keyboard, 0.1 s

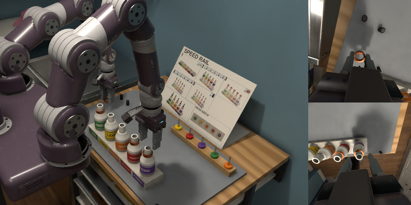R 13 763 871, 1 100 0, 70 -1 -72, 53. L -181 887 1293, -1 100 -1, 80 0 -60, 34. Base. Camera 1806, 2 57 82, 100 -4 0

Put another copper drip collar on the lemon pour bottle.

R> d12 r17 w2 e1 L> d4 r14 s18 k1 e2 j1 x34
